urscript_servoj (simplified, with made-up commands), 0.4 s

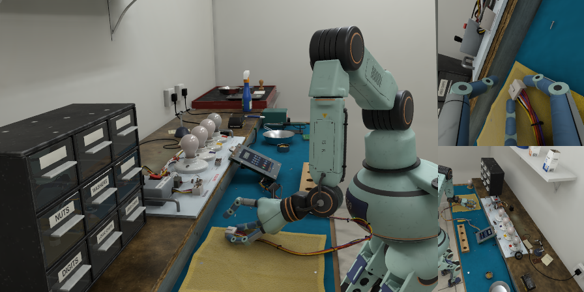R joints -43 47 117 -105 68 -11, 480 180 893, 80 -44 -41, -35 20 -91, 50, tips 0 -32 147, 29 16 147, -29 16 147. Torso joints 286. Base. Camera 624 1166 1385, -11 -96 -27, -99 13 -4
servoj([-0.7425, 0.8286, 2.0453, -1.8262, 1.1844, -0.1982])
rq_move(166)
set_thumb([0.000, -0.032, 0.147])
set_index([0.029, 0.016, 0.147])
set_middle([-0.029, 0.016, 0.147])
set_torso([0.286])
set_base([0.000, 0.000, 0.0000])

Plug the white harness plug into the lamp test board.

servoj([-0.7402, 0.8358, 2.0518, -1.8513, 1.1890, -0.1799])
rq_move(191)
set_thumb([0.000, -0.020, 0.147])
set_index([0.019, 0.010, 0.147])
set_middle([-0.018, 0.010, 0.147])
